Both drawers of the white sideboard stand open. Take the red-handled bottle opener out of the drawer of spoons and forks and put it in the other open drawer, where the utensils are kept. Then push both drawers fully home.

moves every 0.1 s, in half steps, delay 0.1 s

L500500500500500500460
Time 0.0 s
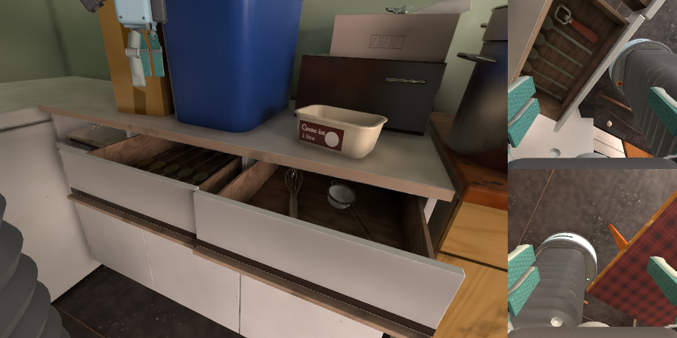C526 R519549236500600500517500401120e462511227 L451519380500600500516500401120e394452397

L500510502500494498460e500518502
L503528505498484498460e493524497
L507546513497474497460e488558494
L512562516497468495460
L516566517499462494468
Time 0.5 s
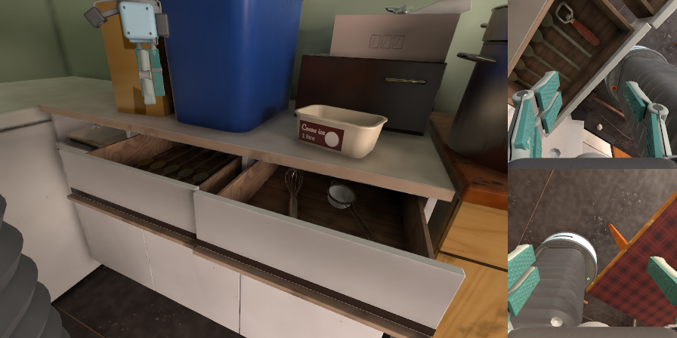C526 R519549236500600500517500401120e462511227 L452528383502600498532497405060e392465396

L516570515499462496500
L517570513502462498500
L519572512502460498500
L521572510502460498500
L521570510502460500500
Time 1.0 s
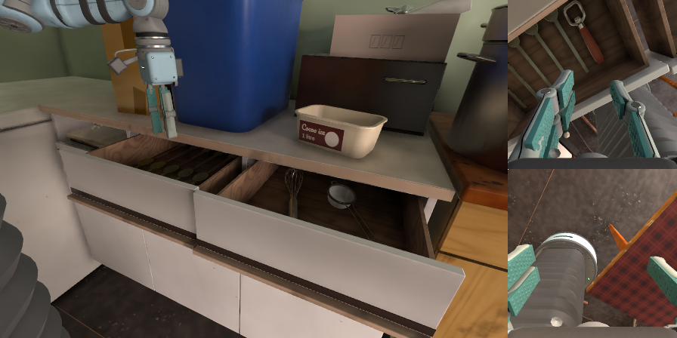C526 R519549236500600500517500401120e462511227 L457547386505600498563495422044e394492386

L521574510504460501500
L521574510504460501500
L521572510504462501500
L520574508504462501500
L515570503506470501500
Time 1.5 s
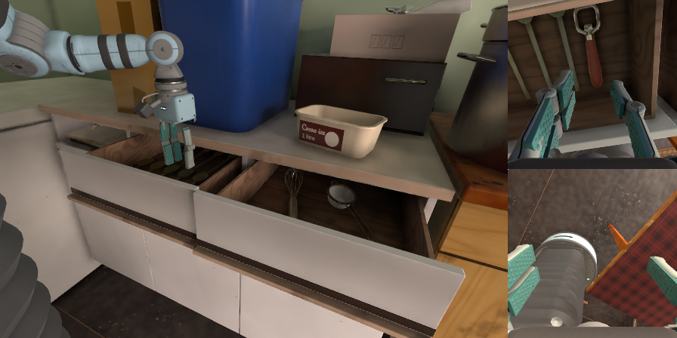C526 R519549236500600500517500401120e462511227 L462567389503600500586498449044e402508373

L510564500506482501500
L506544499504490501500
L502518500
hold
hold
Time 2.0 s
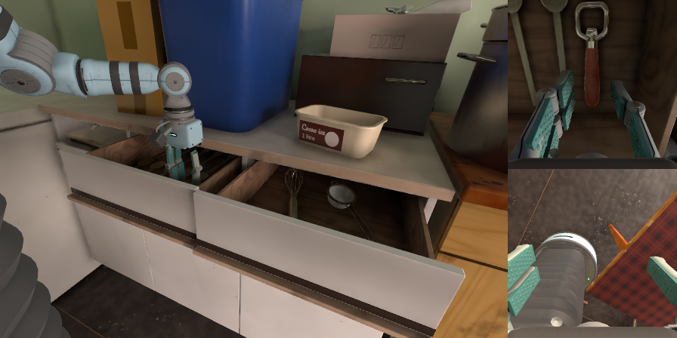C526 R519550236500600500517500401120e462511227 L463577389501600502590500457044e406512368

hold
L500502500
L500518500
L498536500
L500542500500502500500
L500540498
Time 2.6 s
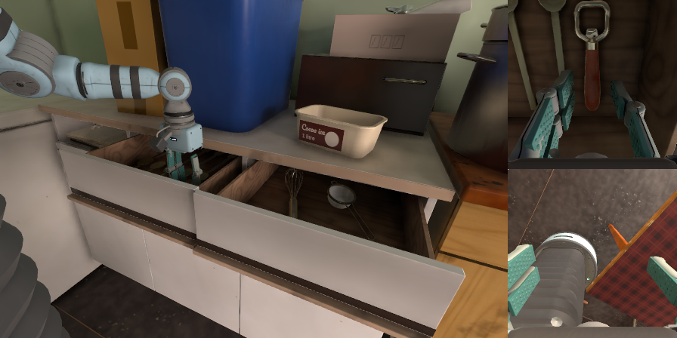C526 R519549236500600500517500401120e462511227 L463582389501600502590500457044e407514365

L500530498
L500522498
L500512500
hold
hold
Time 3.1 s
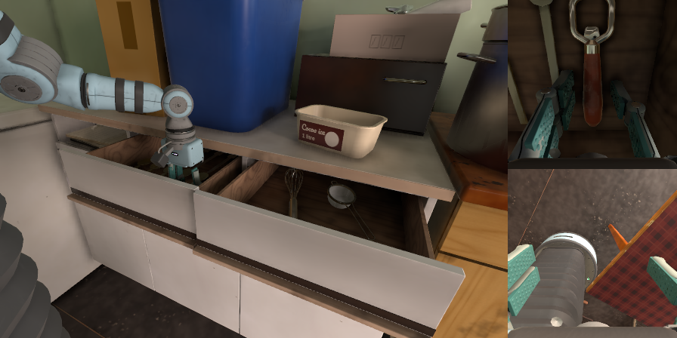C526 R519550236500600500517500401120e462511227 L463588389501600502590500456044e409515364

L500498500500500500460
L500500500500500500460
L500500500500500500460
hold
L500494500
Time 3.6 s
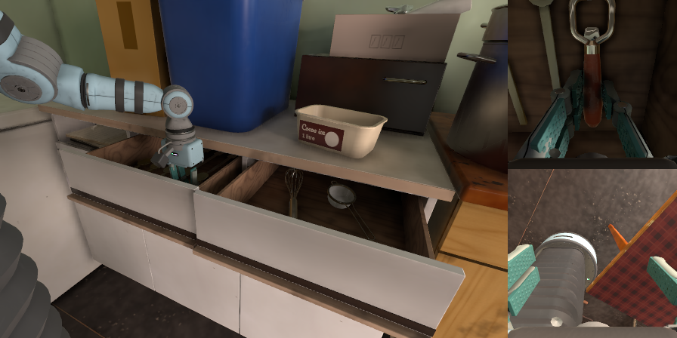C526 R519549236500600500517500401120e462511227 L463588389501600502590500456022e409515363

L502474500
L503448495
L509426486498500500500
L517410474496500501500
L528410459494500501500
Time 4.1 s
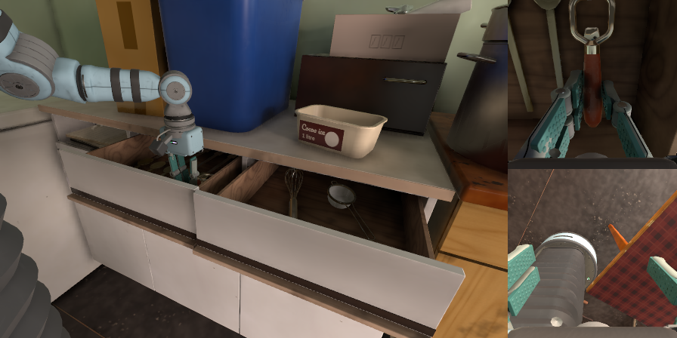C526 R519549237500600500517500401120e462511227 L464576387502600503590499456022e406512367

L538420449493502504500
L553432445495502503500
L570442445498504498500
L582460447505506493500
L589474449509506486500
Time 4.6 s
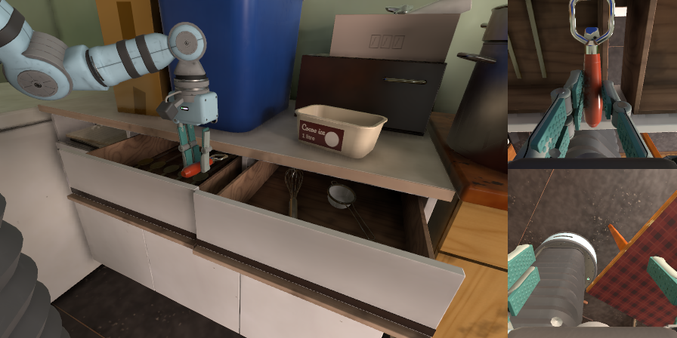C526 R519549236500600500517500401120e462511227 L477557374502600500589498454022e421514360

L584496455509504486500
L574518463508502488500
L560548476503498493500
L549574489498494500500
L536592496495492503500
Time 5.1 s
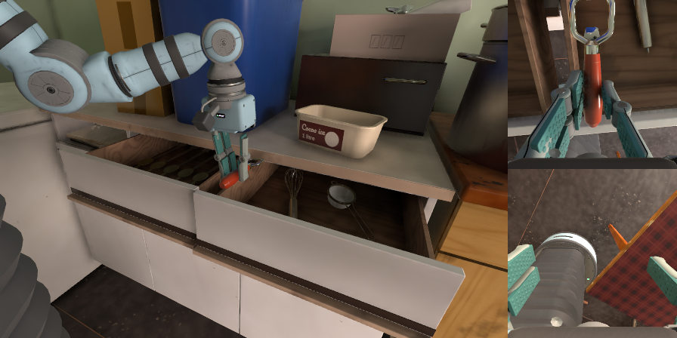C526 R519549236500600500517500401120e462511227 L497562365508600505588495453022e436513347

L524598499493492504500
L512588499497494503500
L504568501498496500500
L502550500
L500534500
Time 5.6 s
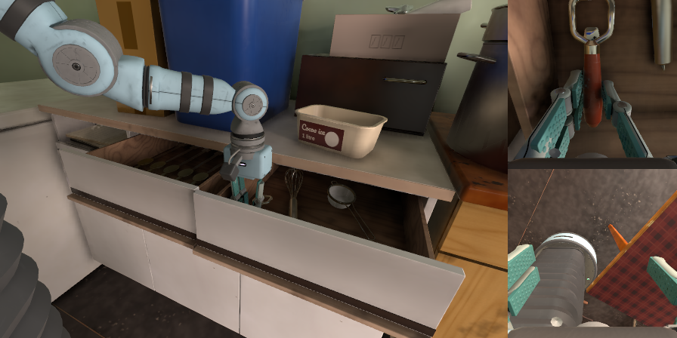C526 R519550236500600500517500401120e462511227 L501583364504600500590497457022e445506345

L498516500
L498506500
hold
hold
L500500500500500500511
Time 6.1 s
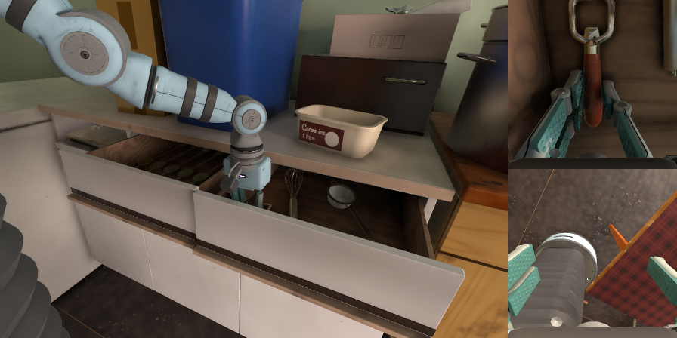C526 R519549236500600500517500401120e462511227 L501588364505600500591496458022e448504345

hold
hold
hold
L500494500
L500472498
